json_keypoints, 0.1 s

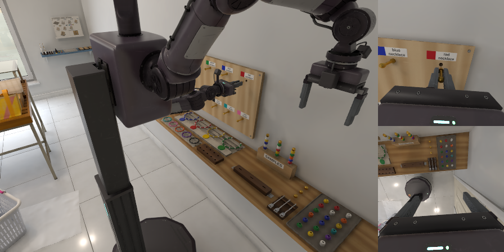R 370 -506 522, 0 0 -100, 0 -100 0, 110. L 608 22 397, 100 0 1, 0 -100 0, 11. Base. Camera -214 -731 793, 48 71 -51, 82 -57 -2
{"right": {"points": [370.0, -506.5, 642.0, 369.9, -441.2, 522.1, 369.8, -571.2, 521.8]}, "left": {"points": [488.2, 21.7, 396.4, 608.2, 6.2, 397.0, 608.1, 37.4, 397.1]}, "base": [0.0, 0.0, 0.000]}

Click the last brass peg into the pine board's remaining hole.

{"right": {"points": [370.4, -506.2, 641.9, 370.0, -441.0, 522.1, 369.9, -571.0, 521.8]}, "left": {"points": [499.5, 22.2, 396.7, 619.5, 12.2, 397.2, 619.5, 32.3, 397.3]}, "base": [-0.1, 0.0, 0.000]}
